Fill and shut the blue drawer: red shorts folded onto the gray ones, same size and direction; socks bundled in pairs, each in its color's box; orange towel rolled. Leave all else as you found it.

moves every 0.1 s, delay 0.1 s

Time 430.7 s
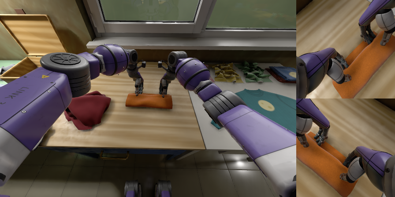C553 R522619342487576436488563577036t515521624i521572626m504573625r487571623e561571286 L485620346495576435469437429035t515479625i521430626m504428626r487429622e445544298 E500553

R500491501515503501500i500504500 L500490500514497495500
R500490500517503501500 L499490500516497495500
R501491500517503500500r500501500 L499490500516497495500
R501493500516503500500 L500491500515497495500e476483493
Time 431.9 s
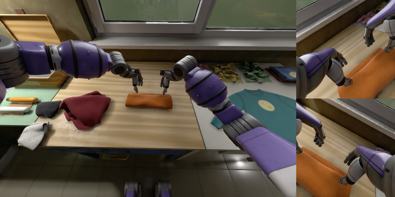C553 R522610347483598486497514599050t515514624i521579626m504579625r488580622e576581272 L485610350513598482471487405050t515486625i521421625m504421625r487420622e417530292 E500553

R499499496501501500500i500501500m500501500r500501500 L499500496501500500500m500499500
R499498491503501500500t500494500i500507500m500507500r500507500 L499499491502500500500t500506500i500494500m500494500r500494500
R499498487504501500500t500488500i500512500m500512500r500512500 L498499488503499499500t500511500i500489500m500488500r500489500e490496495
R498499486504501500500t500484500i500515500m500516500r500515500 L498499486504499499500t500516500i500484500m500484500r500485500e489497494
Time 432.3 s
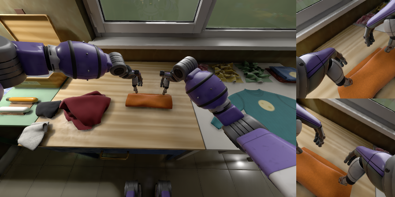C553 R522610345483598488497511599054t515513624i521581626m504581625r488582622e577582270 L485610348513598484471488405053t515487625i521419626m504419625r487418622e416530291 E500553

R498500487504500500500t500485500i500516499m500516499r500516500 L498499486505499499500t501516500i500483500m500483500r500486499e489500494
R498501488505500500500t500485498i500511499m500515499r500514500 L498501488504499498500t501516498m500485500r500488500
R499506489505501500500i500506499m500509500r500510499 L498505488504500498500t500509498i500492498
R499509490504501500500i500505499 L499508489504500499500r500494500
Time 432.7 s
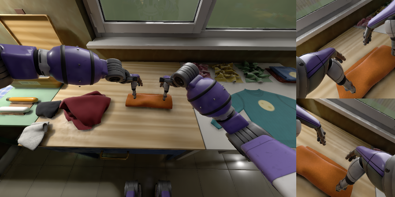C553 R521610339483598495498505600094t515493624i521601625m504602625r488602622e580585265 L484610343515598491473495404095t515508624i521398625m503398626r487400622e411530289 E500553

R499512492503501500500i500503499 L499512491504499499500r500496500
R500513495503501500500 L499513494503499499500
R500513497 L500514497502500499500
R500513499501500500500 L500514499
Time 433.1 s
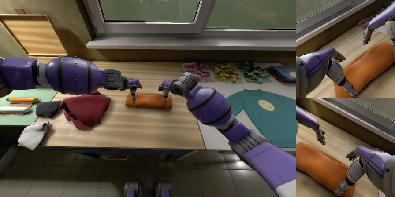C553 R521615336483599501500499600096t515488623i521605624m504606625r487607621e581588260 L484614339517598496473501404096t515512623i521396625m503394625r487393622e407536287 E500553

R500514500501500500500 L500513499501500500500
R500514500 L500514499
R500514500 L500514500e504508501
R500514499501500500500 L500514500e504507501
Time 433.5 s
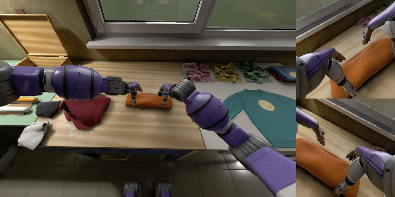C553 R521620336483599502500497600096t515488623i521606624m504606625r487607621e581590257 L484620339517598498473503404096t515512623i521396625m503394625r487393622e408541286 E500553

R500512499 L500511500501499500500e502508500
R500509500 L500509499
hold
R500501500
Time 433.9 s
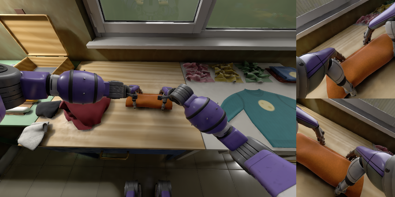C553 R521626336483598503500497600096t515488623i521606624m504606625r487607621e581591255 L484625339517598499474503404096t515512623i521396625m503394625r487393622e409544286 E500553

hold
hold
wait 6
R500500503t500510502i500491502m500496500r500495500 L500500503t500492502i500503501m500504500r500504500
R500500506t500515502i500486502m500491500r500489500 L501500506t500486501i500509500m500509500r500510500
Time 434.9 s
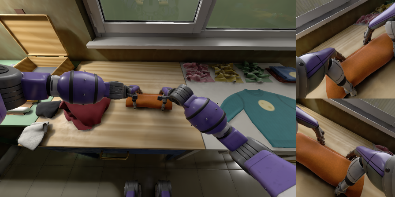C553 R521626336483598503500497600096t515488623i521605624m504606625r487607621e581591255 L484625339517598499474503404096t515512623i521397625m504394625r487393622e409544286 E500553

R501500506t500516501i500485501m500488500r500487500 L501500506t500485501i500510500m500512500r500511500
R501500504t500512500i500490500m500488500r500487500 L500501504t500489500i500509499m500512500r500511500
R500500503501500500500t500511500i500490500m500488500r500487500 L500500503t500489500i500510500m500512500r500511500
R500500503t500513500i500490500m500488500r500487500 L500500503t500488500i500512500m500512500r500511500
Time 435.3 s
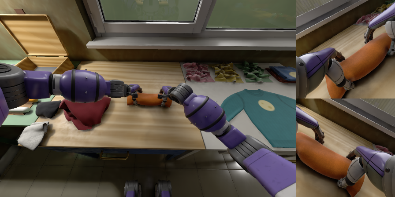C553 R521626338483598504500496600069t515506624i521588626m504592625r488590621e580591256 L484626341517598499474503404072t515496625i521409625m504408625r487408622e410544287 E500553

R501500503t500513500i500490500m500488500r500487500 L500500504501500500500t500488500i500512500m500512500r500511500
R501500503t500510500i500490500m500488500r500489500 L500501504t500490500i500512500m500512500r500511500
R501501503t500502500i500494500m500490500r500495500 L500501503t500501500i500501500m500501500r500507500
R501501503t500502500i500496500m500495500r500497500e502497502 L500500503t500496499i500503499m500501499r500506500
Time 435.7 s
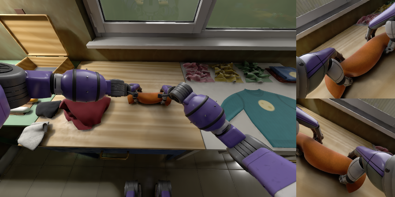C553 R521626339483598504500496600042t515519625i521575626m504577626r488575621e580591257 L484625343517598500474504404045t516483625i521424626m504422626r487422622e410544287 E500553

R501501503501500500500t500501499i500497499m500499499r500495500 L500500503501500499500t500493499i500504499m500502499r500505500
R501501503t500507499i500495499m500499499r500494500 L501500504
R500501503501501500500t500507499i500495499m500498500r500495500 L500501504i500503500m500503500r500503499
R500500504 L500500504501500500500t499495499i500503500m500503500r500503499
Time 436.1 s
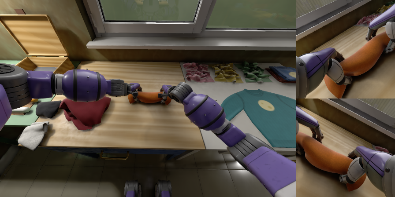C553 R521626341483598505500495600036t516521624i521570625m504574625r488570621e580590258 L484626344518598500474505404039t516479624i521426625m504423625r487427622e411544287 E500553

R501500503501500500500t500505499i499496499m500498500r500497500 L500500503i500503500r500503500
R501500503t499504500 L500501503501499500500t499495499i500503500m500502500r500503500
R501500501501500500500t499502500i500498500r500498500 L500501501i500503500m500502500r500503500
R500500500t499500500r500498500 Li500503500
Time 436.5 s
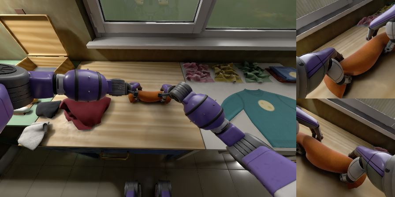C553 R521626342483598507500493600031t516524624i521567624m504572625r488567621e580590258 L485626345518598502474507404035t516477624i521428625m504426625r487429622e411545288 E500553

Lt500495500r500503500
Li500503500m500502500
Rt499500500i500499500
Lt499497499r500503499
R500499500 L500499500t499498500r500504499
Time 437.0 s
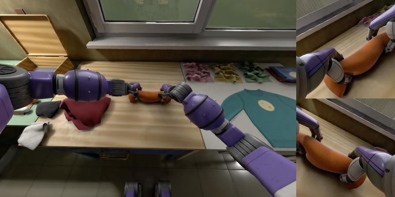C553 R521626342483598507500493600032t516522624i521568625m504572625r488566621e580590258 L485626345518598502474507404033t516476624i521429625m504428625r487431622e411545288 E500553

R500489499 L500489500t499499500i500502500
R500478499i499500500 L499479499t499499500
R500473498 L500473498e496480501
R500475496499500500500 L501475497499500500500r500501500
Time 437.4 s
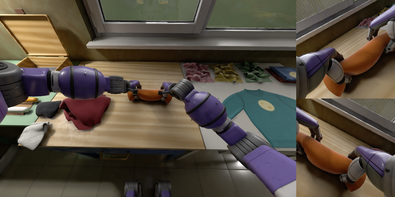C553 R522620342483598507500493600033t515522624i521567625m504572625r488565621e580589259 L484620345518598502475507404033t516477624i521430626m504428625r487434621e410542287 E500553

R504483493497499500500 L504483495498500500500t499499500i500501500
R508491491496498500500i501500500 L508491491496500501500
R514495488496497500500 L515495487495499501500
R519497484496497500500 L519496483496499501500t500499500r500501500
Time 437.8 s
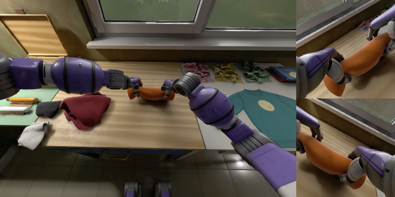C553 R524613338483598503498497600033t515522624i521568625m504572625r488565621e583587260 L487613342518598498475503403033t515477624i521430626m504428625r487434621e410536288 E500553

R524497480495498500500 L524497478496500501500
R526497478495498500500 L526497476496499501500e516498509
R529497476496498499500 L530498473495499501500e519499510
R531498472495497499500 L532498470495499501500e521501510
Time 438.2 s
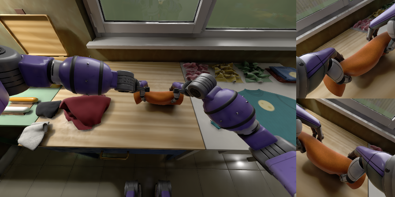C553 R534612329483598496495503600033t515522624i521568625m504572625r488565621e592584254 L497612332516598493476497403033t515477624i521430626m504428625r487434622e415535291 E500553

R532498471495497500500e533479474 L532498468496499501500e524502510
R533499469495498500500e534475471 L532498466496500501500e526502510
R531499468495498500500 L532498465496500501500e527504509
R529499468495497500500 L530499464495499501500e528505508
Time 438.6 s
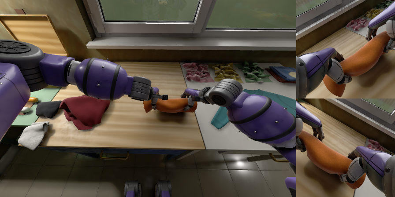C553 R548611315484598489491510599033t515522624i521568625m504572625r488565621e606576242 L511611317515598487477490403033t515477624i521430626m504428625r487434622e425536295 E500553

R527499468496497500500 L526499465495499501500e527506506
R524499467496498500500 L523499466496499501500e526505505
R518500468495498499500 L518500466496499501500e523504504
R513500469495498499500 L514500466495500501500
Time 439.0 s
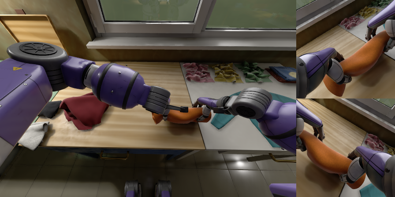C553 R559611301485597483488516598033t515522624i521568625m504572625r488565621e618560229 L522611302514597481479484404033t515477624i521430626m504428625r487434622e436539298 E500553

R507502468494498500500 L508502466494501501500
R503506466492498500500 L504506466492501501500
R500513467490498499500 L501513468491501502500e508511499
R500518472490498499500 L500518472490502502500e506511499
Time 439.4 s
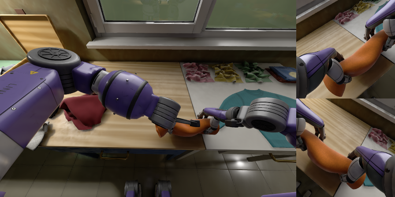C553 R562613286486595472485525596033t515522624i521568625m504572625r488565621e624541225 L525613286512595471479474406033t515477624i521430626m504428625r487434622e443542298 E500553

R501518487489498499500 L499519486489502502500
R501517501487498498500 L500517501487502502500
R499513510486497498500 L500513511487502502500
R499509514486497498500 L501509514487502502500
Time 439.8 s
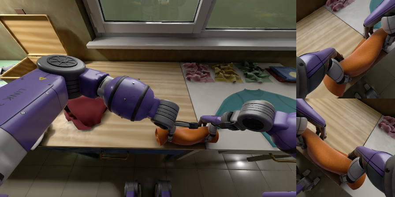C553 R562620281489589456483542589033t515522624i521568625m504572625r488565621e622551224 L525620282508589454478457413033t515477624i521431626m504429625r487435622e444546298 E500553

R499505514487497498500 L501504514487503502500
R499502513487498499500 L501502514487503502500
R499501511489498499500 L500501512489502501500
R500501508493498499500 L500500508493501501500
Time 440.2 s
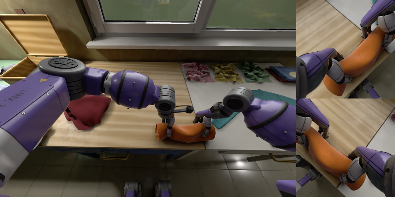C553 R562622286492578438481559578033t515522624i521568625m504572625r488565621e614567234 L525622287503578438476440423033t515477624i521431626m504429625r487435622e444548297 E500553

R500500504497499499500
R500500501499500499500 L501500501499500500500
R500500500
L500500500
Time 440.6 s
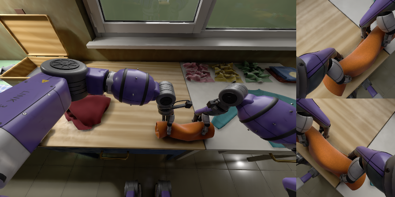C553 R562622288494575435480563575032t515522624i521568625m504571625r488565621e611570239 L525621288502575434476436427033t515477624i521431626m504429625r487435622e445548297 E500553

R500500500501500500500t500499500 L500499500501500500500
R500498501503501501500t500495501i500505501m500506501r499506501 L499498501504499500500t500504500i500495500m500496501r500494501e499493501
R501496502506501501500t500486501i500516501m500514501r499517501 L499496502506499499500t500514500i500485500m500486501r500487501e498491502
R501495502508501501500t500482500i500522500m500517501r500523500 L500495502508499498500t500520500i500480500m500483501r500476500
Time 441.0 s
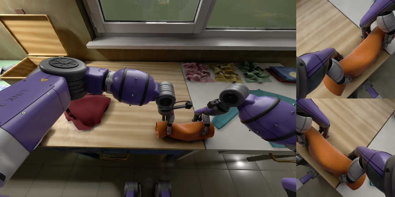C553 R562621288493577437481561577039t515519625i521572626m504575625r487569622e612569238 L525621289503578437476439424038t515480625i521427626m504426625r487431622e445548297 E500553

R500496501508501501500t500486499m500514499r501516500 L500496501508498499500i500484500m500485500
R500495502508502501500m500510499r500511499 L500495501508498499500r500488499
R500494501508502501500 L500494501508499499500
R500491501508502501500m500501500 L499491501508499499500
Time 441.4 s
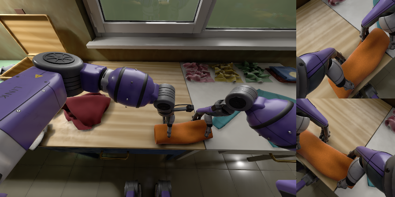C553 R562619289491584447482551584074t515503624i521591625m504592625r487591622e615566234 L525619289506585447477449417074t515497625i521408626m504408626r487409622e443544298 E500553

R500489500508501501500r500501500 L499489500507499499500
R500486500508501501500 L500486500507499498500
R500483501508501501500 L500483501508498498500
R500482503507501501500 L500481503508498499500e500485502
